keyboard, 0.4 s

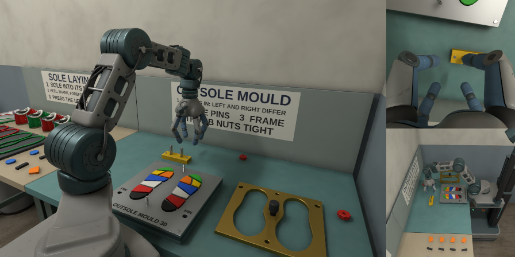R -10 342 843, 0 100 0, -44 0 90, 63, tips 0 -39 158, 43 0 158, 0 43 158, -43 0 158. Base. Camera 450, 0 34 94, 100 0 0

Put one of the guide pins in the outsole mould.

> a26 f13 w9 e6 x29 thumb 0 10 0 index -13 0 0 middle 0 -11 0 ring 11 0 0
